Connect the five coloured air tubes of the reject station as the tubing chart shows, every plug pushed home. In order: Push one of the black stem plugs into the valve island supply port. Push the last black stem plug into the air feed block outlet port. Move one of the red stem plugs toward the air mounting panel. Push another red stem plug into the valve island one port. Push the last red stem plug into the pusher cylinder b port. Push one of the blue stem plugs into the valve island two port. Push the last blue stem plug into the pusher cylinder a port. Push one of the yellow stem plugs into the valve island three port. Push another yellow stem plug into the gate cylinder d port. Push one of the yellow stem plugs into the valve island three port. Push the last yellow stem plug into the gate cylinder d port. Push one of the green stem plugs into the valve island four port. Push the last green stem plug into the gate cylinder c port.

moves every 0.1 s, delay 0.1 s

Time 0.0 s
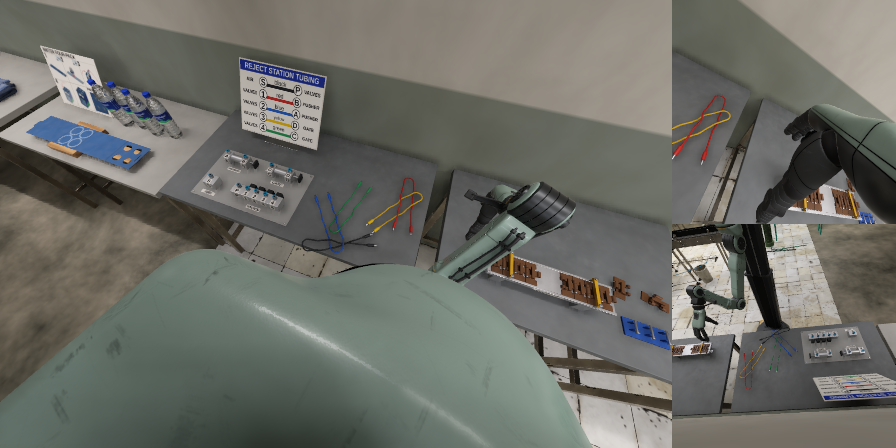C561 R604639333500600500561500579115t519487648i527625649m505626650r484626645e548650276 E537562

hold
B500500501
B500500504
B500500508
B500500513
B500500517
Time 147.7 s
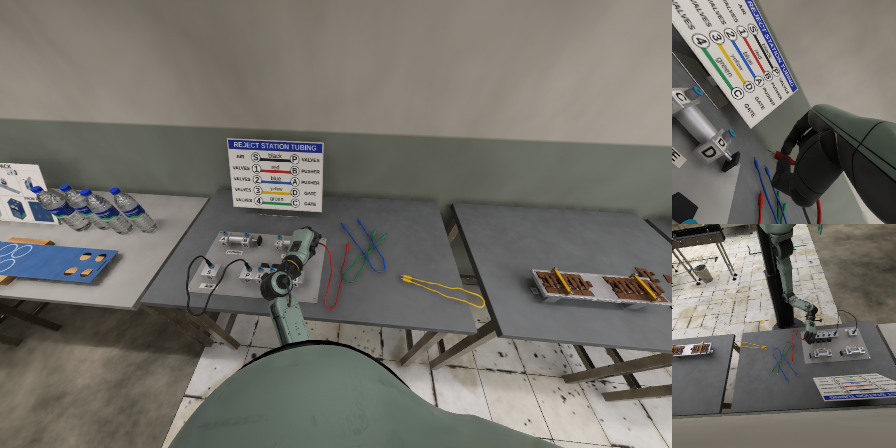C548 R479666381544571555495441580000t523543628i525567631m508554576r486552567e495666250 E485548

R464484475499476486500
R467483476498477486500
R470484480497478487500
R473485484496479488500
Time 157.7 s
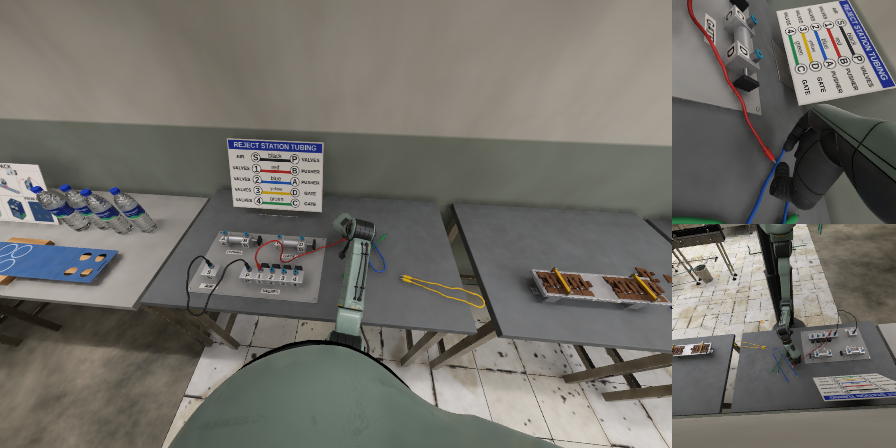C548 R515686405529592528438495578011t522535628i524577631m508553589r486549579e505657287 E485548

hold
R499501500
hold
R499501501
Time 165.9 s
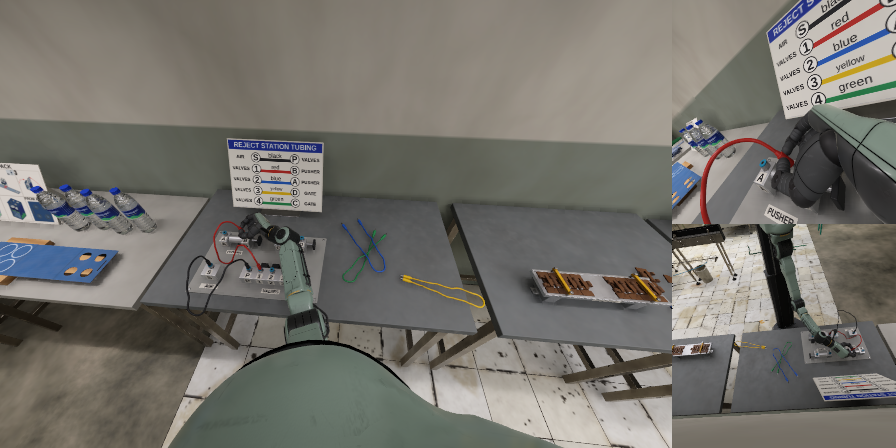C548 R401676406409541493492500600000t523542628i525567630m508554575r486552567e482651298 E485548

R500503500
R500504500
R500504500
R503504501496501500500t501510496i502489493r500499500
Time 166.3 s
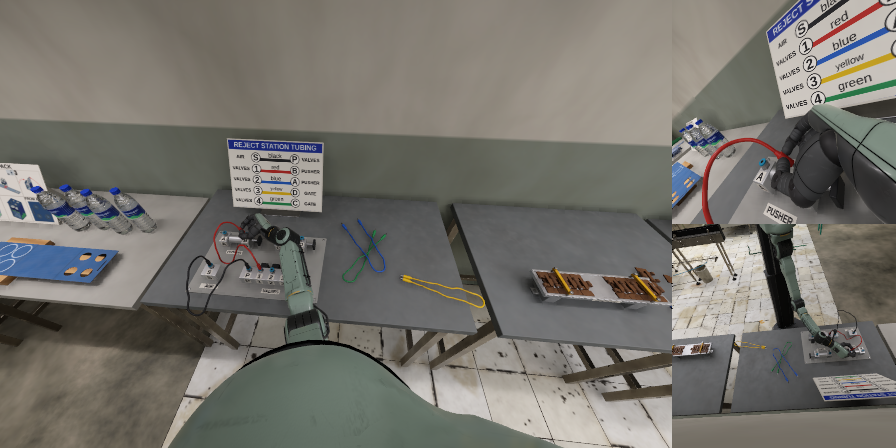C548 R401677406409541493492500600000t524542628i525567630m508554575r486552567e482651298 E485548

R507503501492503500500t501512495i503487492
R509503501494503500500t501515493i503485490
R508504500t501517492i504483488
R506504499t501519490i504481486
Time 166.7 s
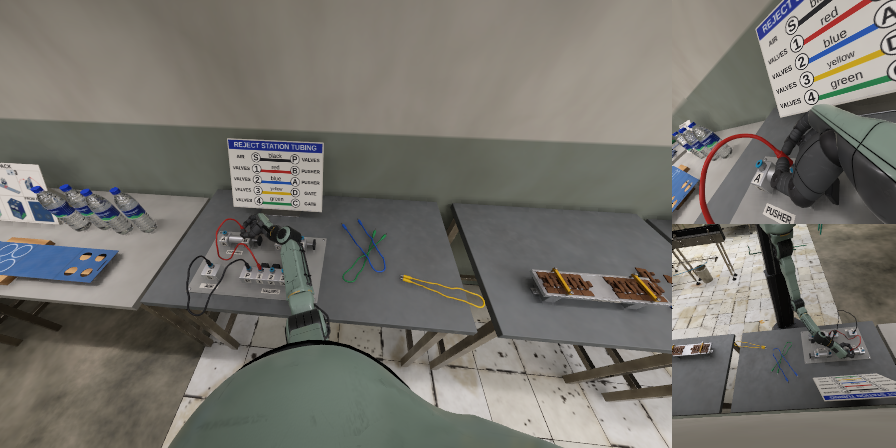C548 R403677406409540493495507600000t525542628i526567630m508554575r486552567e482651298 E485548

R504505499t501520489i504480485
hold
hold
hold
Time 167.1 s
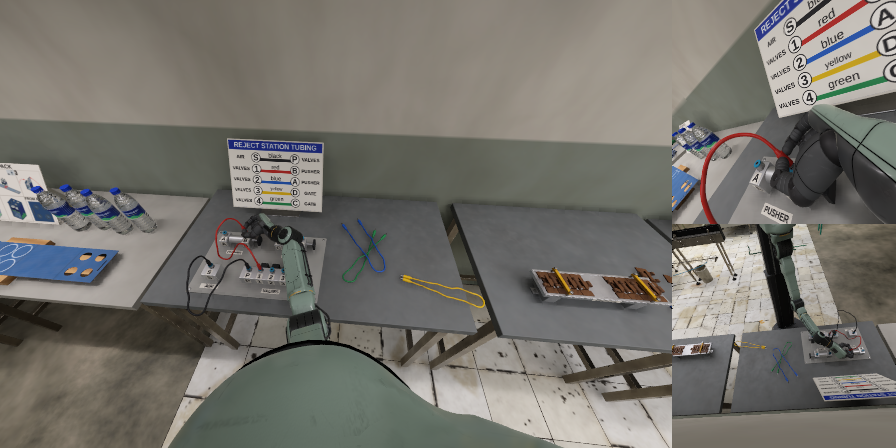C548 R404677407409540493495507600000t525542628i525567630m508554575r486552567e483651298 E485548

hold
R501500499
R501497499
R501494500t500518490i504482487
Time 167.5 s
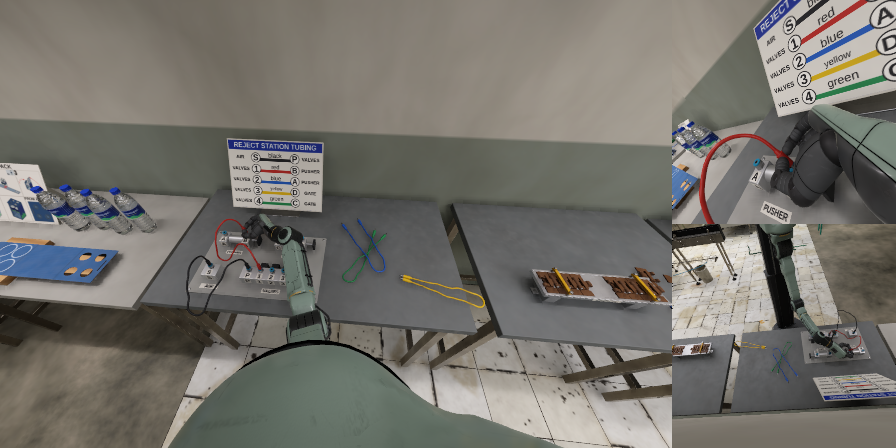C548 R404677406409540493495508600000t525542628i525567630m508554575r486552567e483651297 E485548

R500497500t499514493i503485490m500500499r500501499
Rt499510495i503488492m500501498r500501498
Rt499506497i501491494r500501499
Rm500500501
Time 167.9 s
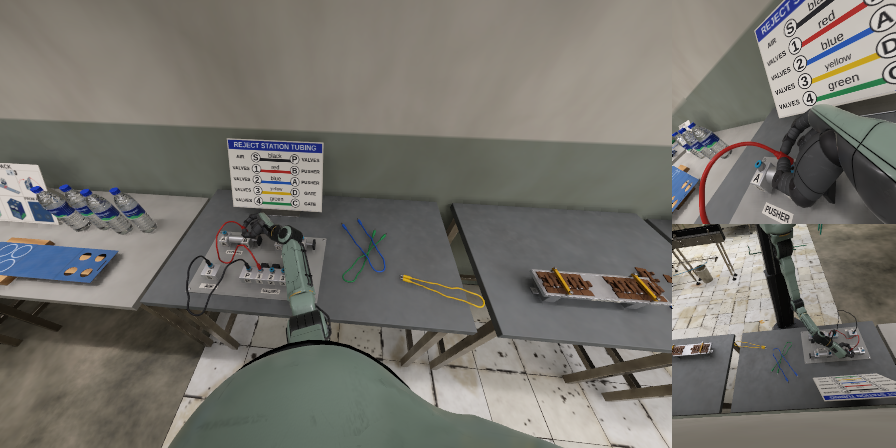C548 R404676406409540493495507600000t522543628i528567630m508555574r486552566e483651297 E485548

Rm500499501r500500501
R496500499
R490501498
R489501498
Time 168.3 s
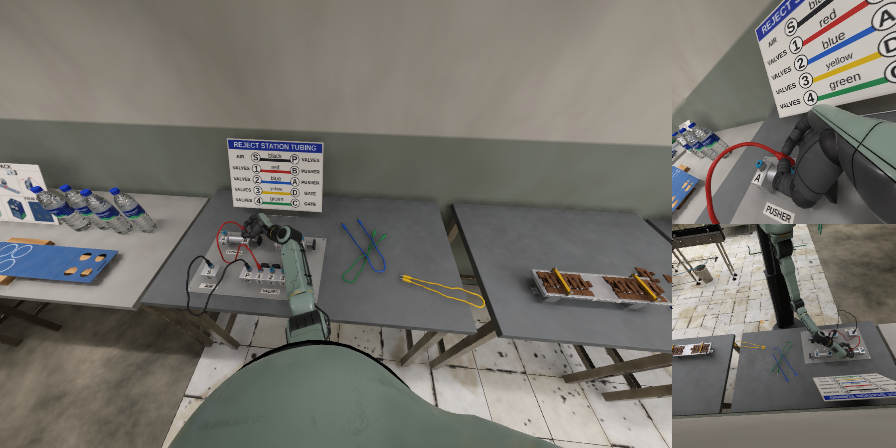C548 R403676406409540493495507600000t522542628i525567630m508554575r486552567e482651297 E485548

hold
hold
hold
hold
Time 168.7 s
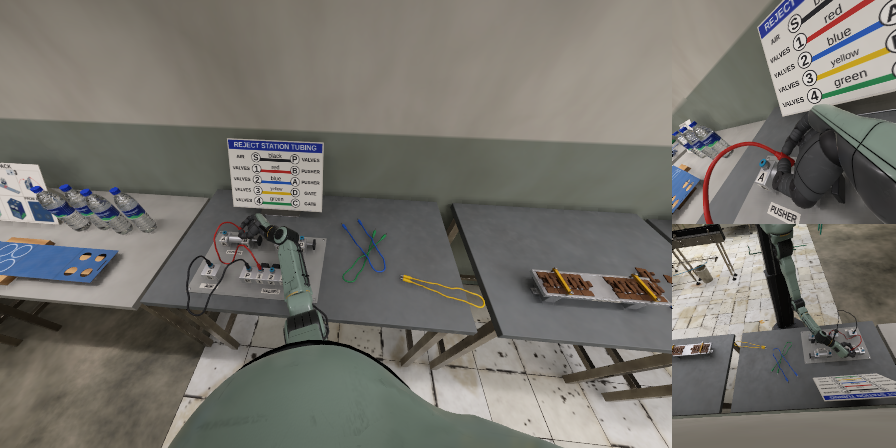C548 R401677406409540493495507600000t522542627i525567630m508554575r486552567e481651297 E485548

hold
hold
R499500501
R498499502
R498500501
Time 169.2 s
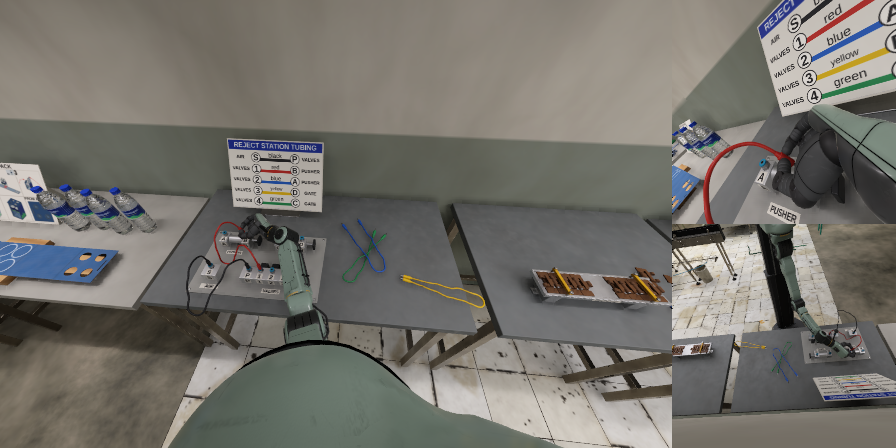C548 R401677406409540493495507600000t522542627i525567630m508554575r486552567e481651297 E485548

R499503500
R500504500
R501503500
R505502500501499501500
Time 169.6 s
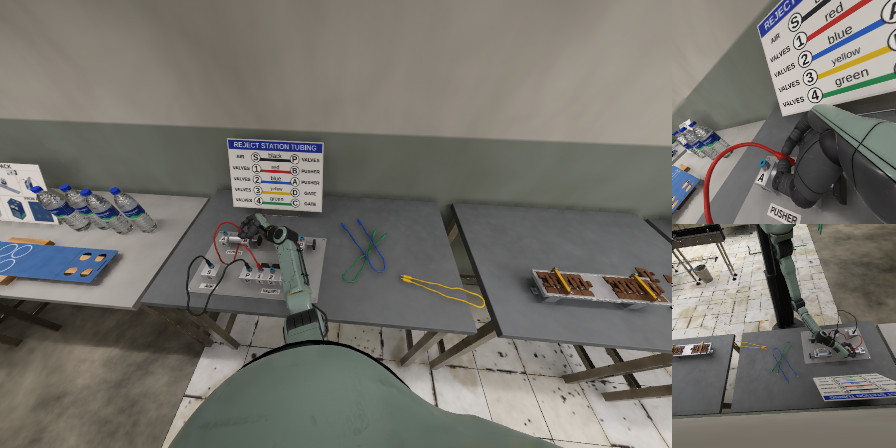C548 R400677406409540493495507600000t522542628i525567630m508554575r486552567e481650298 E485548

R508501500502499502500
R510501500501500500500t502508497i502490493m500500501r500499501
R510502500500500498500t502511496i503488492
Rt502514494i503485490
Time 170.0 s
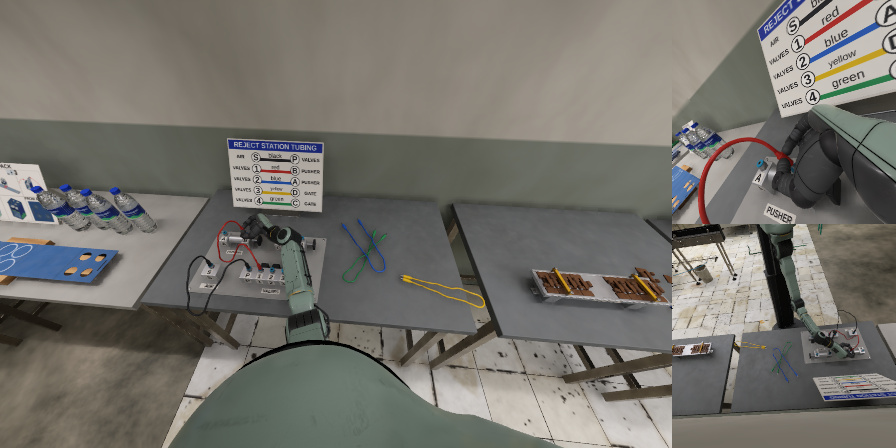C548 R403677406408539493494505600000t523541628i525567630m508554575r486552567e482651298 E485548

R503502500t502517492i503483488
R501501500t501514494i500486490
Rt502516492i502484488
Rt503519490i503482486
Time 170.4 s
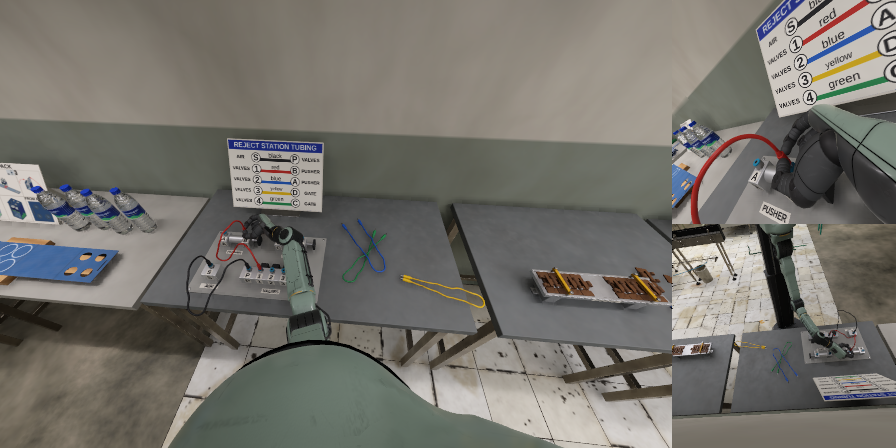C548 R404678406409540493494505600000t523541628i526567630m508554576r486552568e483651298 E485548

Rt504521489i504480485
Rt504521488
hold
hold
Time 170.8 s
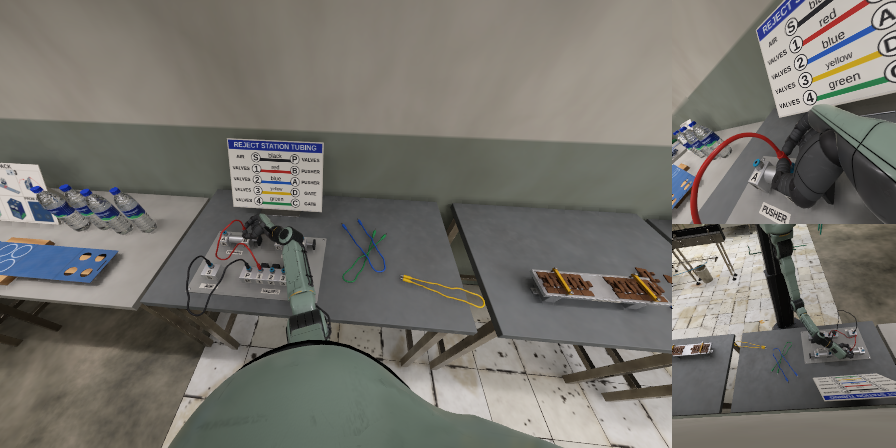C548 R404678406409540493494505600000t523541629i525567630m508554576r486552568e483651298 E485548

hold
hold
hold
R501503499
R501504499
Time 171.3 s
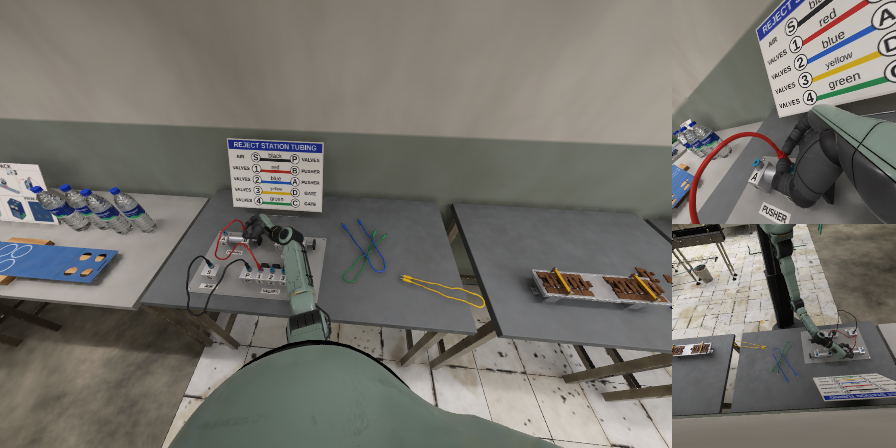C548 R404678406409540493494505600000t523541628i525567630m508554576r486552568e483651298 E485548

R501506499
R501505499
R501502498
R501500498
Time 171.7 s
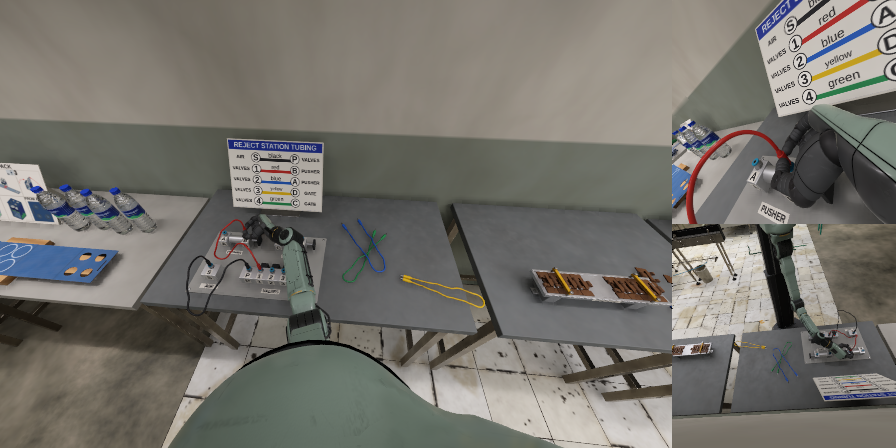C548 R404679407409540493494505600000t524541629i525567629m508554576r486552568e483651298 E485548

hold
hold
R500500499t501511495i502489494
R500500500t501500500i500499500
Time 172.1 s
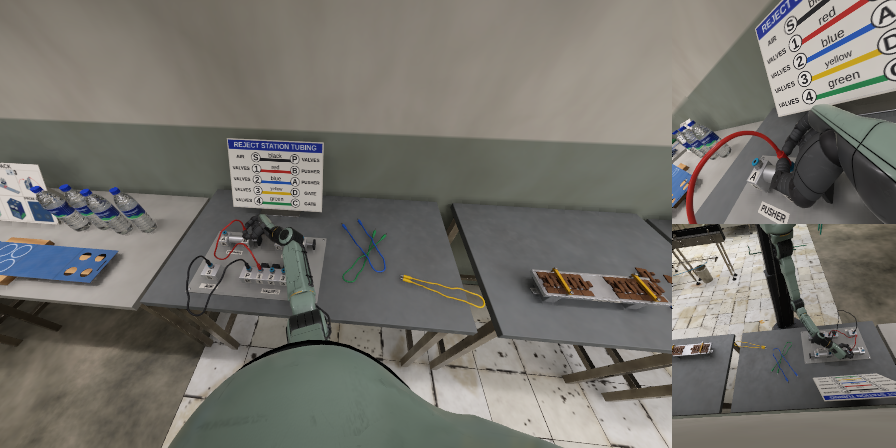C548 R404679406409540493494505600000t523541629i525567629m508554576r486552568e483651297 E485548

R500499500t500499500i500501500
Rt500499500
R500498500t500499500i500501500
R500496500t500499500i500501500
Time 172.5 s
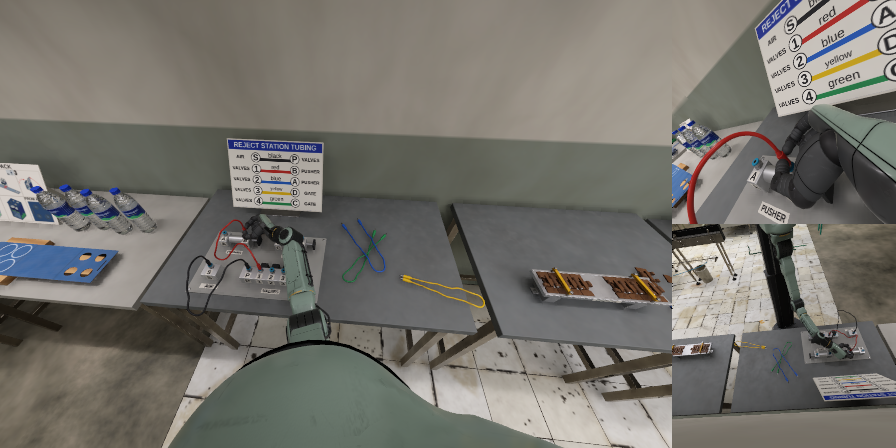C548 R404679406409540492494506600003t523540629i525569630m508554576r486552568e483651298 E485548

R498492499t500497500i499503500
R497489498t500497499
R498493499t500499500i500502500m500500501r500500501
Rt500501500i500502500m500499506r500498505
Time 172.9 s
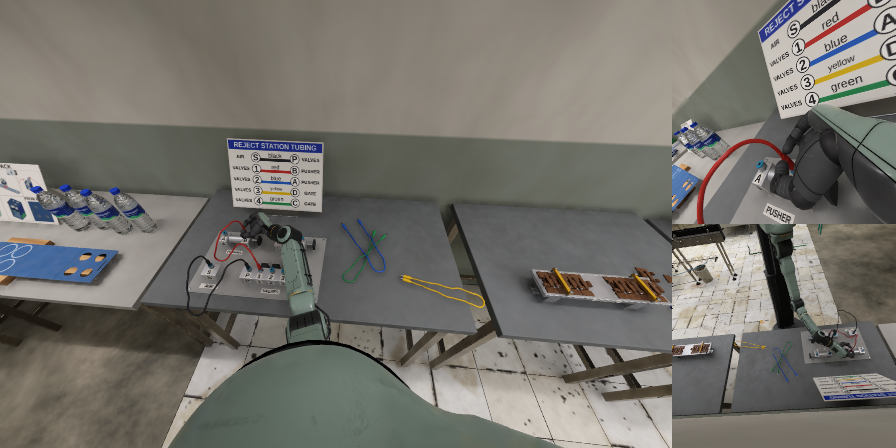C548 R403675406409540493494506600007t523537628i524571630m508554576r486552568e483651297 E485548

Rm500499507r500497508
Rt499501500m500500507r500497508
Rt499502500i500500501m500499509r500499507
Rt499505500i500496501
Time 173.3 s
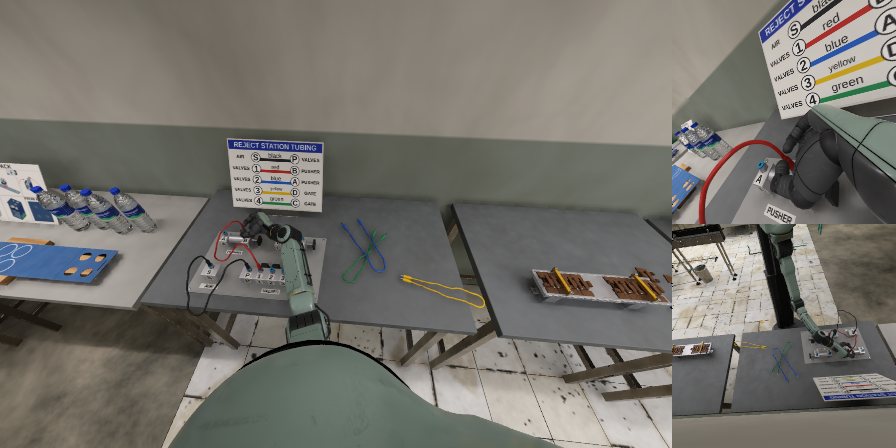C548 R403675406409540492494506600006t523538629i524573630m508553584r486548576e482651297 E485548

hold
Rt500504500i500495500
Rt500498500i501495500
Ri501495500
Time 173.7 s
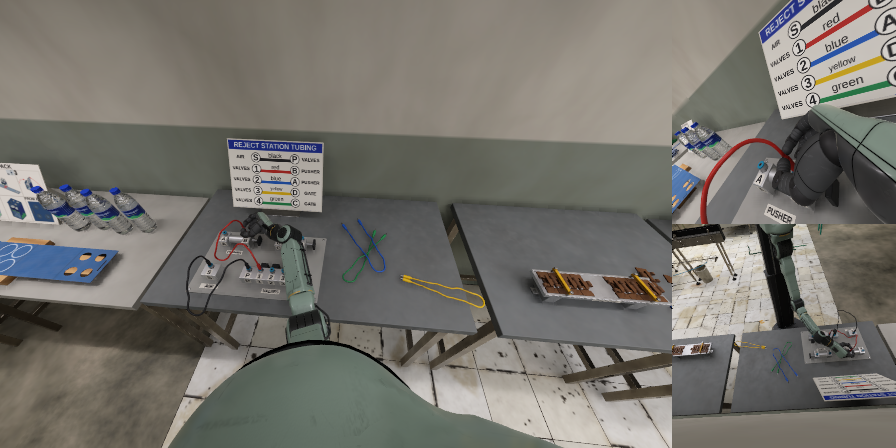C548 R403675406409540492494506600000t522543629i524569631m508552590r486548579e482651297 E485548

Rt501505497i501495497m500500499
Rt501512494i501493494m500500496r500500496
Rt501513494i501493494
Rt501512495i502490494m500500496
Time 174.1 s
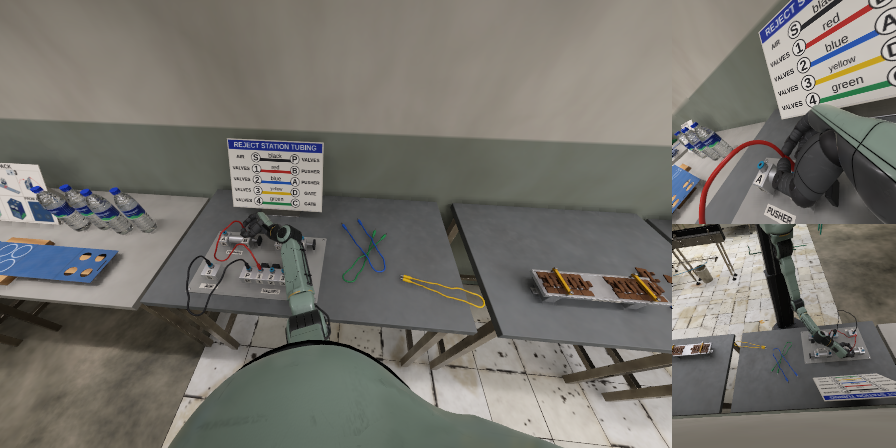C548 R403675406409540492494506600000t522543628i525566630m508552587r486548577e482651297 E485548

Rm500500496r500500497
Rt501512495i502489494m500500496r500500497
R500500500t502512495m500500496r500501497
Rt502513494i503488493m500500496r500501497
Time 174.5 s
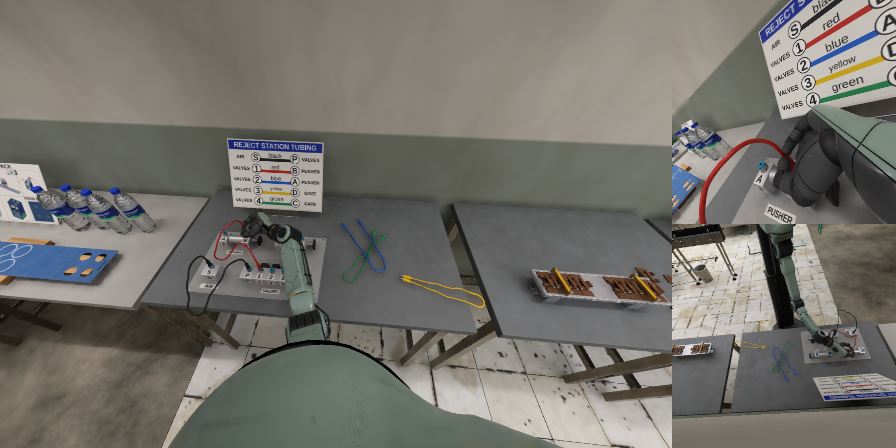C548 R403675406409540492494506600000t522544628i525567630m508552582r486549573e482651297 E485548

R500502500i503487493m500500496r500501497
R500506500t502514493i502486492m500500497r500501497
R500510501t501516492i498485491m500501497r500501497
R500513501t501518490i498484490r500501498
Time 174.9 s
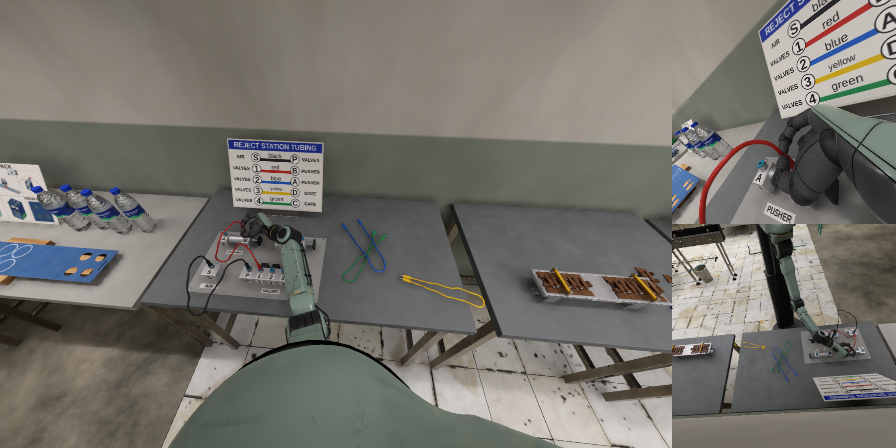C548 R403676406409540493494505600000t524544628i529565630m508552578r486550569e482651298 E485548

R500514500t502520489i502482488m500502499r500502498
R500512500t503523487i503479486r500501499
R501512500
Rt503523487
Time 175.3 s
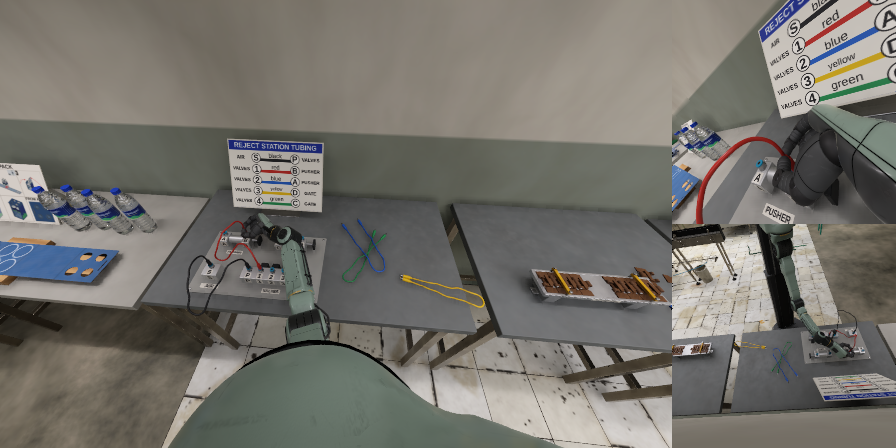C547 R403677407409540493494505600000t523545627i525565630m508554576r486552567e482651299 E485548

R501509499
R501505499
R501501500
R501497500
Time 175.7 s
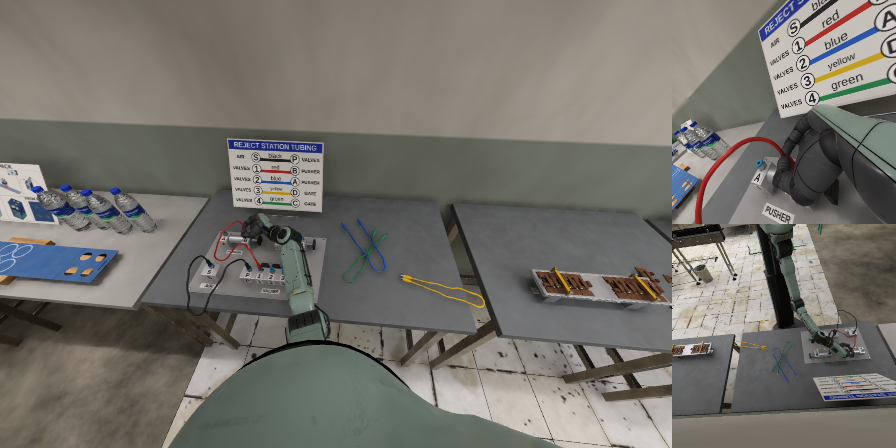C548 R403677406409541493494505600000t523545628i525565630m508554576r486552567e482651298 E485548

R501496500
hold
hold
R501500500t503521488i504481487m500499501r500500501
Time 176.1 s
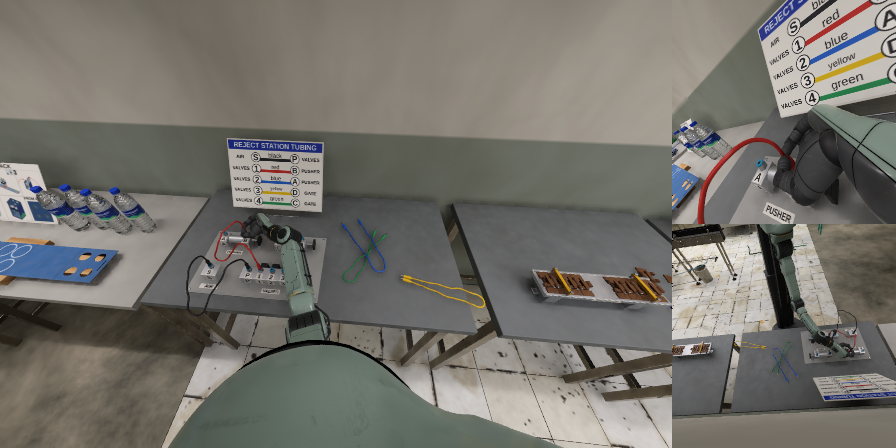C548 R403676406409540492494506600000t522545628i525565631m508554576r486552567e483651297 E485548

R501503500t502509495i502493494m500498505r500498505
Rt500495501i499507499m499501508r500497508
R502500501t500489502i498512500m499499511r500499506
R504498501t500488502i498512500m500499509r500499507
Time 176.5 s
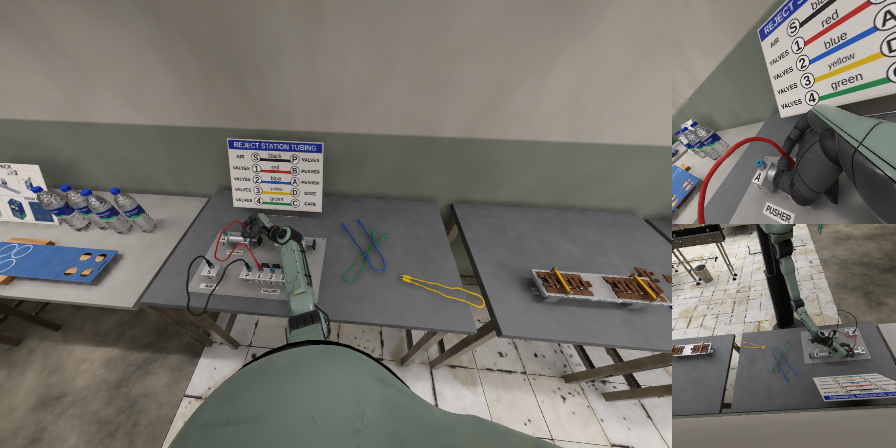C548 R403677406409540493494506600000t523543628i525569630m508554582r486549573e482651298 E485548

R506497500t500492501r500499506
R510495500t500498499i500502500
R515491501500500499500t500501499
R526486501499503497500
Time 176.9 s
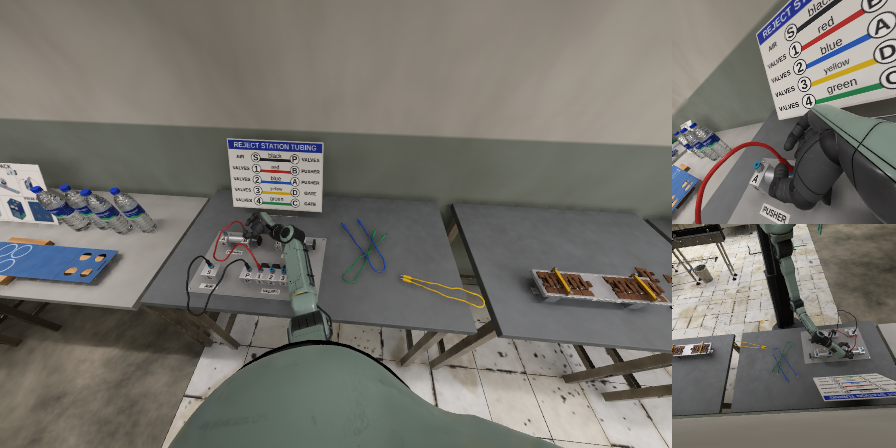C548 R407675406409541493494506600013t523534629i523579630m508552590r486548580e484651297 E485548

R536482501498507495500
R546485501497511493500
R553490500496513491500
R555495500495514491500
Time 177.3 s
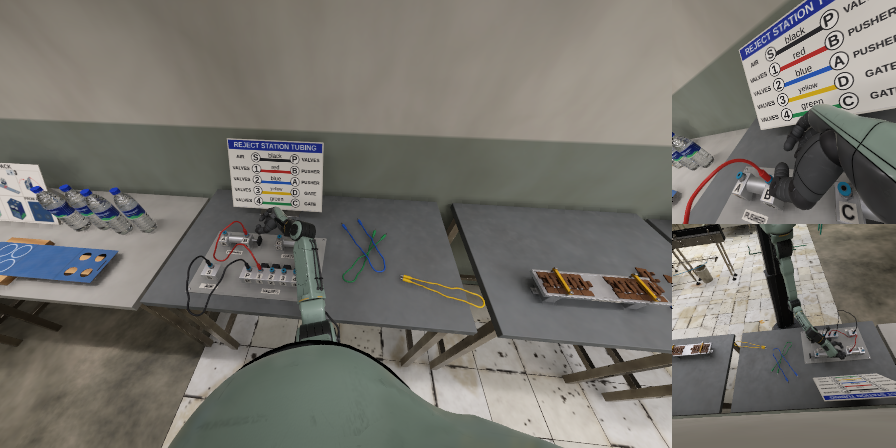C548 R425669407413549503508509599012t523535629i524578630m508552590r486548580e488655292 E485548

R556499501495515491500
R556502502495515490500
R555503502495515490500
R554505502495514490500
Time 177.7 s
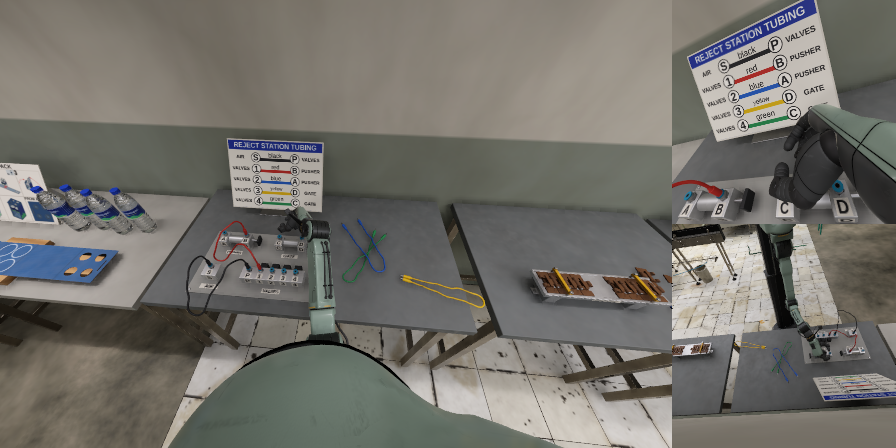C548 R450668408423561518533513594012t523535629i524578630m508552590r486548580e493658286 E485548

R555507502495514489500
R555508502495515489500
R554509503495515489500
R553510503495515489500
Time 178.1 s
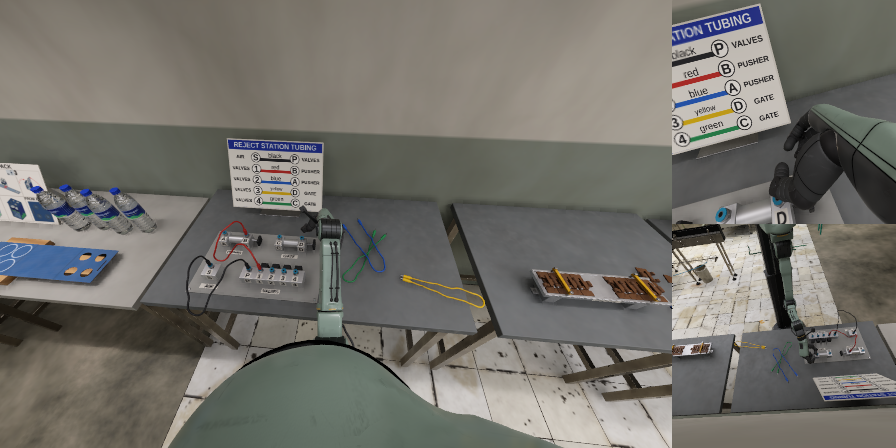C548 R475672409438573529555513583012t523535629i524578630m508552590r486548580e497659285 E485548

R553511504495516489500
R553514505495517489500
R551516506495517489500
R549521508495517488500
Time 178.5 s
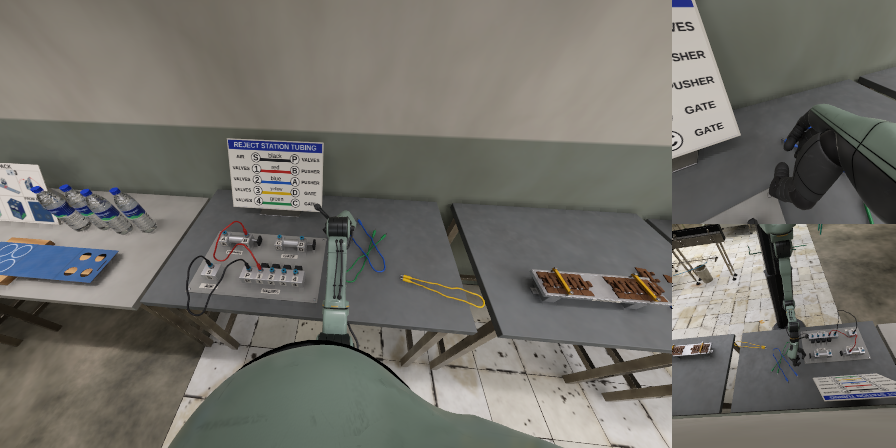C548 R500678411459584536575509566012t523535629i524578630m508552590r486548580e499658286 E485548

R544525510494518487500
R529525510496514490500
R512521509498507494500
R503513505499503497500
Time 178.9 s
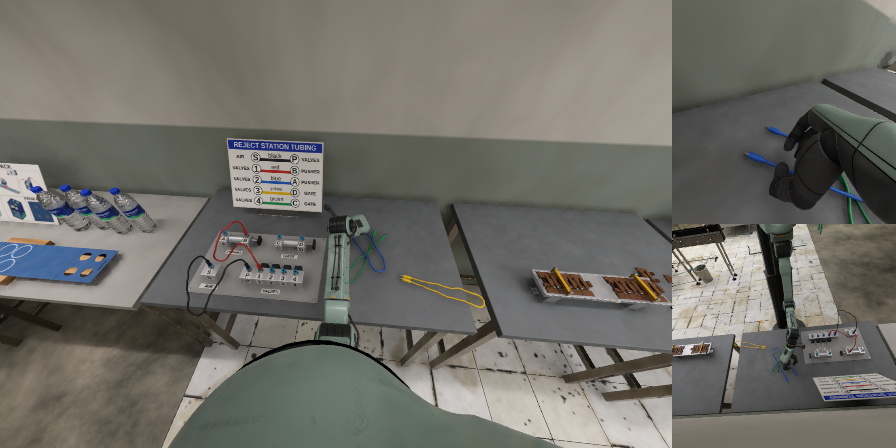C548 R517688415479591536588501548012t523535629i524578630m508552590r486548580e500655292 E485548

hold
R500500500
hold
R499501502
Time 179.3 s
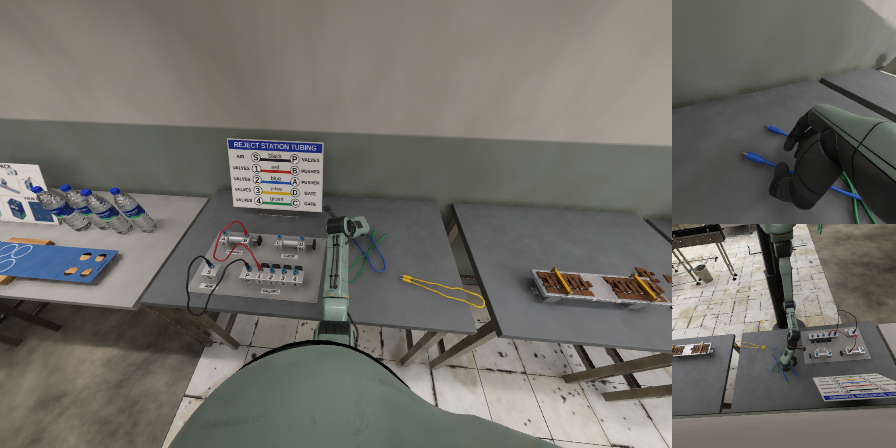C548 R517690416481591536589500546012t523535629i524578630m508552590r486548580e499655293 E485548

R495501509
R491502516
R489504520
R489507520
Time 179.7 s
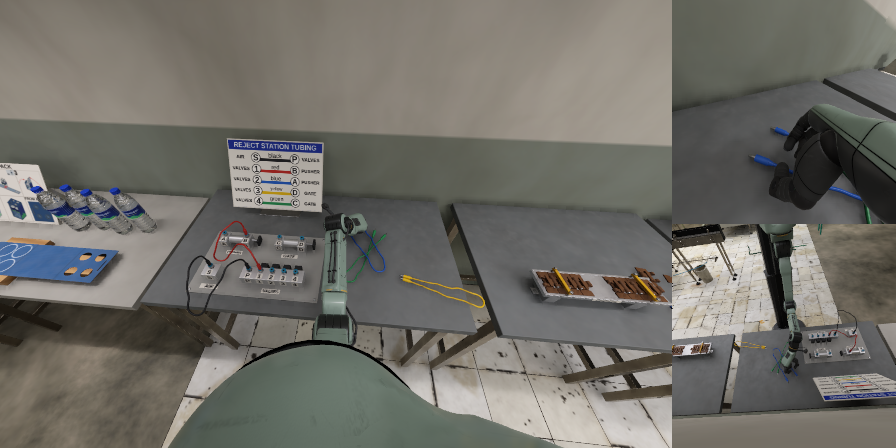C548 R515691421481591536589500546012t523535629i524578630m508552590r486548580e499653297 E485548

R492512515
R495516510500500499500
R497515505
R499510501
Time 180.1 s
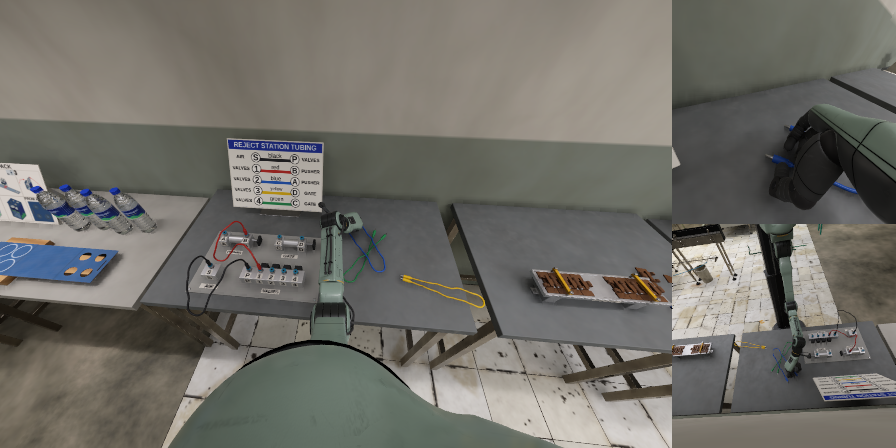C548 R512697427482592536589499546012t523535629i524578630m508552590r486548580e497649303 E485548

R500505499
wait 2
Rt499500500
hold
Rt499504500i500496500
hold
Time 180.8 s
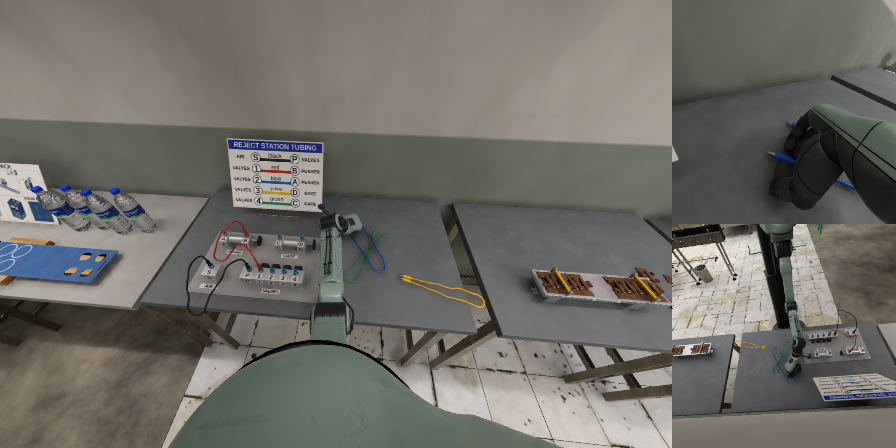C548 R512699427482592536589499546011t523535628i524578630m508552590r486548580e497649303 E485548

Ri500495500
Rt500502500i501495500
hold
Rt500502500i501495500
